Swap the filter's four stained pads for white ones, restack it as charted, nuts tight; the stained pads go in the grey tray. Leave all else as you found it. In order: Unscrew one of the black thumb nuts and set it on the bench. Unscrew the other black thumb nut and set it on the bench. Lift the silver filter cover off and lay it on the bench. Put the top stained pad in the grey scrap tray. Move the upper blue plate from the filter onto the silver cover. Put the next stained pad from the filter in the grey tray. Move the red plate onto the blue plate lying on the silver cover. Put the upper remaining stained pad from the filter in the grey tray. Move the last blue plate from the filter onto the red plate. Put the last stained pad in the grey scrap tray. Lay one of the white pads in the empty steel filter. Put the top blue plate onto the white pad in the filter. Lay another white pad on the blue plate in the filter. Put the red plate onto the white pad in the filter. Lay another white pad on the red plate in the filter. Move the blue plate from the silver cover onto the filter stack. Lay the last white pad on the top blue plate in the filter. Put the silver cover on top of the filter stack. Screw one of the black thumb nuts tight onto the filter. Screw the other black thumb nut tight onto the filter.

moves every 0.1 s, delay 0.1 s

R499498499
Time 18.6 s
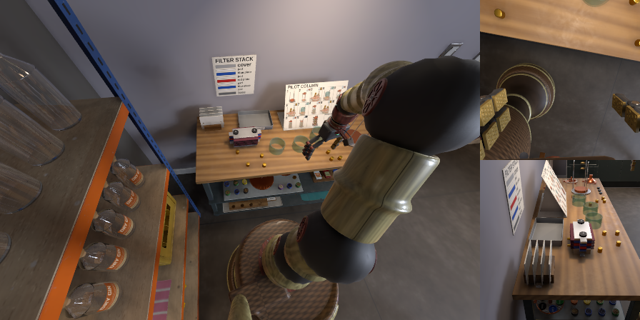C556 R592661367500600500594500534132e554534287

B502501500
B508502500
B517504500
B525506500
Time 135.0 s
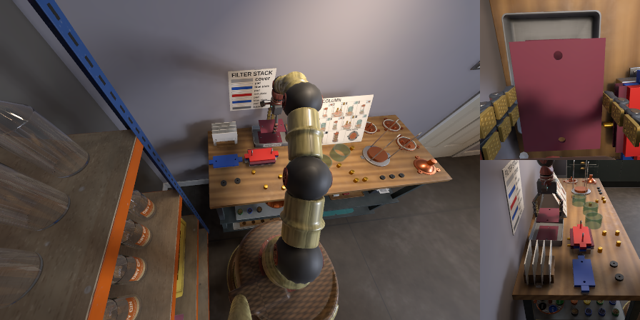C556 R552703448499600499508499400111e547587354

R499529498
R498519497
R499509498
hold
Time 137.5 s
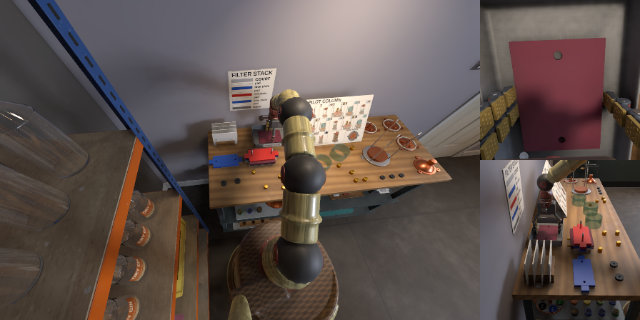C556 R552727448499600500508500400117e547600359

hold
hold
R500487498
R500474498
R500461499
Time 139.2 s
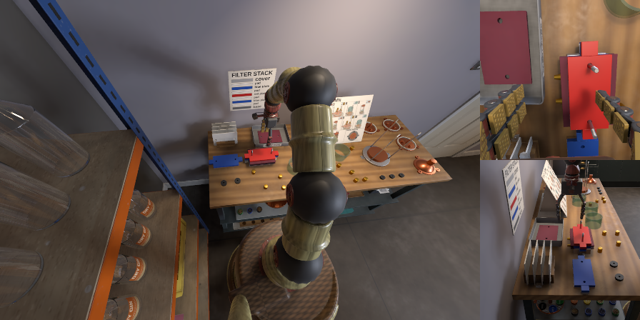C556 R537693412501600501511501401096e538556327

R489530473
R495536487
R499531496
R501525499
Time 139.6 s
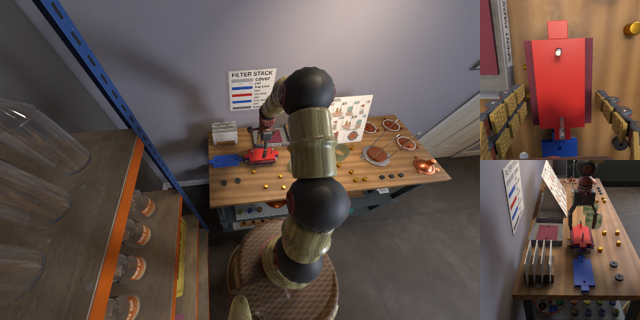C556 R533706403501600500512500401095e537561330

R501518498
R500509498
hold
hold
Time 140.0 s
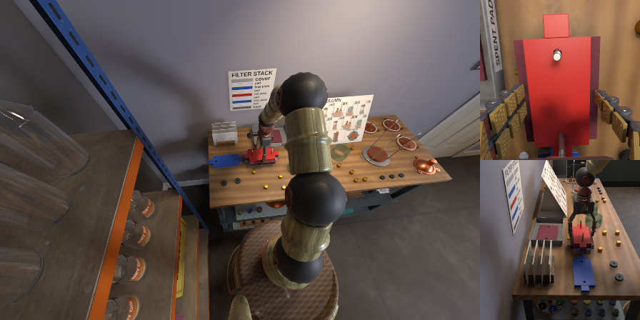C556 R533713402500600500512500401095e537564332

R500498500500500500480
hold
hold
hold
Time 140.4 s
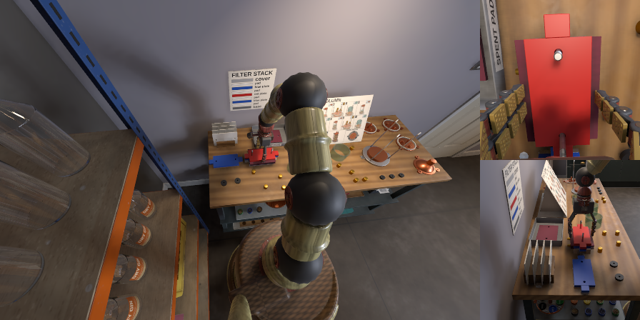C556 R533713402500600500512500401095e537564333

hold
hold
hold
hold
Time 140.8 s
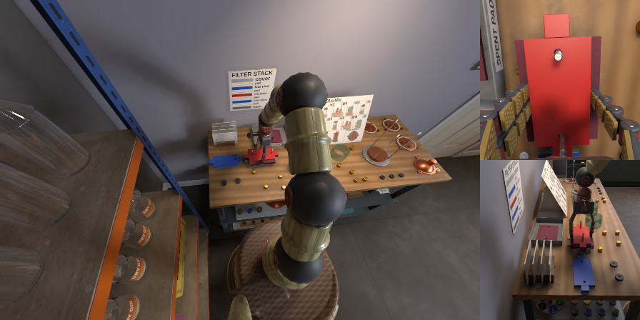C556 R533713402500600500512500401082e537564333

hold
R500499498500500500492
hold
hold
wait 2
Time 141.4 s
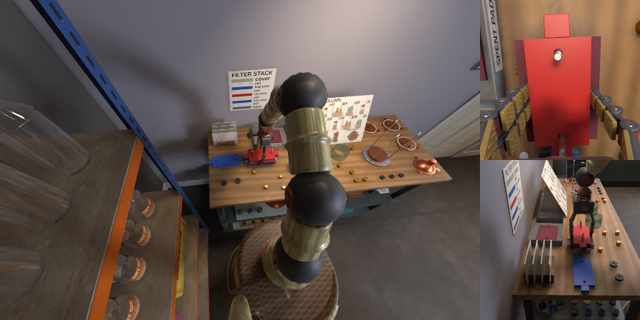C556 R533713402500600500512500401081e537564333

hold
R500489499
R500478499
R500467500
R499463498
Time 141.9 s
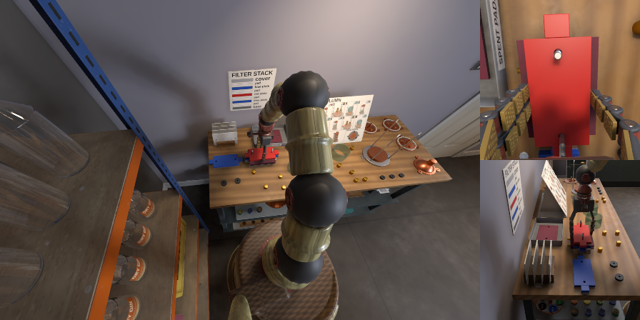C556 R533707402500600500512500401081e537559328

R499462498
R496464499
R484471499
R470480497
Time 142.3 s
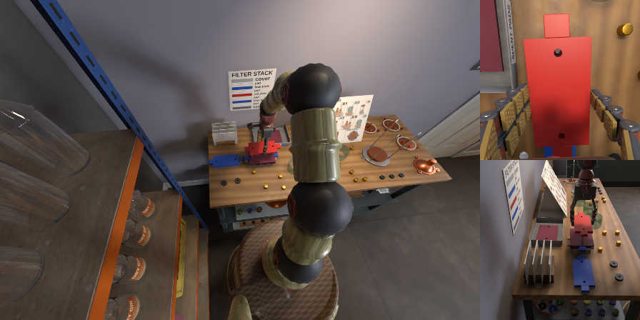C556 R531692402500600500512500401081e536552322

R459491496
R452499495
R450503494
R450503494
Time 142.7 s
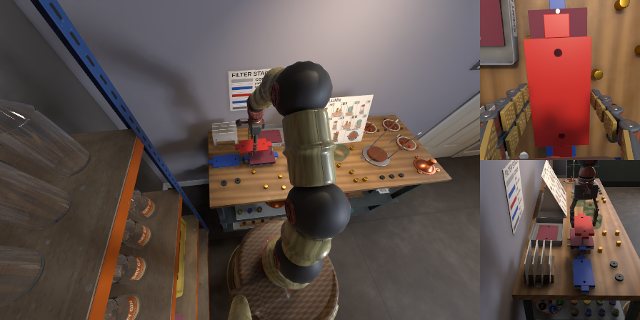C556 R513689401501600500512500401081e527552321

R451503495
R451503495
R452507495
R456514495
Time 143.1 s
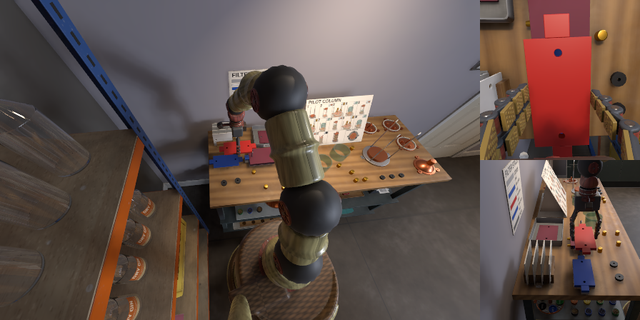C556 R491692399501600500512500401081e517556322

R468527497
R481538498
R493541499
R501535499501500501500
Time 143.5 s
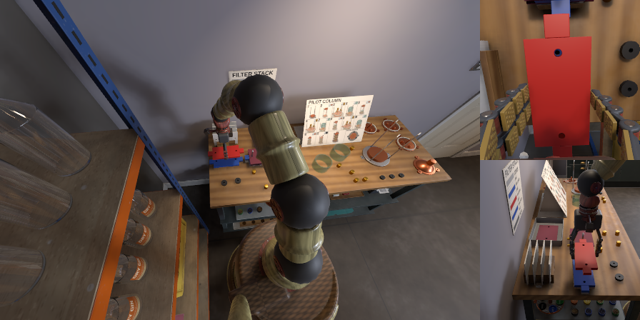C556 R479705397501600499512499401081e510565328

R503526499
R502518499
R501514500
R502512500500500500514
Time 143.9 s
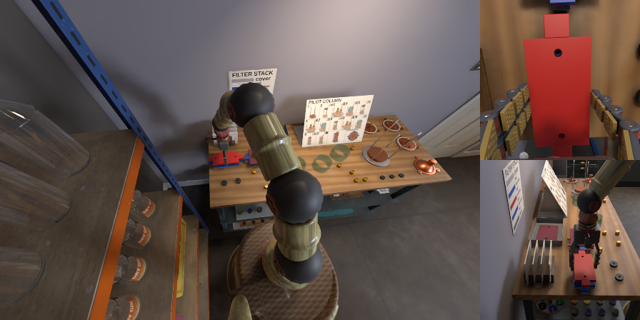C556 R478717397500600500512500401081e508570332

R502507499
hold
hold
hold
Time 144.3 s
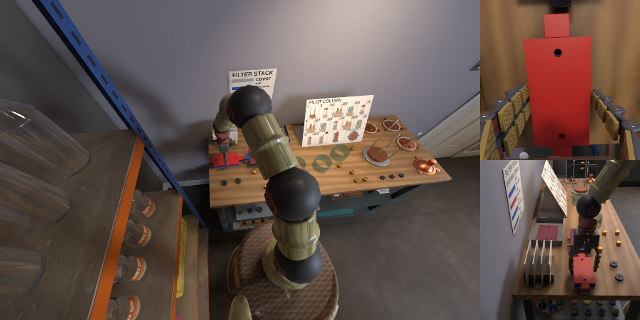C556 R479720397500600500512500401091e508571333

hold
hold
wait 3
R503498500
hold
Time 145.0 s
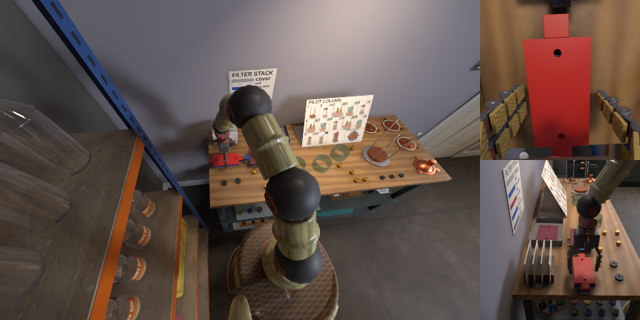C556 R479720397501600500512500401096e508571333

R502499500
hold
hold
R501487500
